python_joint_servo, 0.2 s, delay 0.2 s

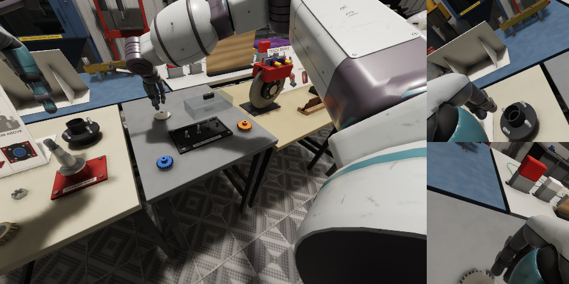R joints -26 139 49 93 72 -69 96, 882 -325 87, -1 0 -100, 74 -67 -1, 35, tips 21 31 153, 30 86 155, 6 86 154. L joints 127 27 -68 100 59 -98 65, 799 -4 261, 0 0 -100, -100 0 0, 119, tips 22 14 152, 30 -130 154, 6 -130 154. Torso joints 289. Base. Camera 236 -57 444, 52 -51 -68, -70 -72 0
right.servo_j([-0.454, 2.422, 0.860, 1.616, 1.260, -1.203, 1.681])
right.gripper.move(0.035)
right.move_thumb(0.021, 0.031, 0.153)
right.move_index(0.030, 0.086, 0.155)
right.move_middle(0.006, 0.086, 0.154)
left.servo_j([2.212, 0.475, -1.190, 1.753, 1.035, -1.717, 1.130])
left.gripper.move(0.119)
left.move_thumb(0.022, 0.014, 0.152)
left.move_index(0.030, -0.130, 0.154)
left.move_middle(0.006, -0.130, 0.154)
torso.move(0.289)
base.move(0.000, 0.000, 0.000)

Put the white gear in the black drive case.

right.servo_j([-0.481, 2.418, 0.882, 1.614, 1.232, -1.212, 1.691])
right.move_thumb(0.022, 0.031, 0.153)
right.move_middle(0.006, 0.085, 0.155)
left.servo_j([2.211, 0.476, -1.189, 1.753, 1.036, -1.716, 1.129])
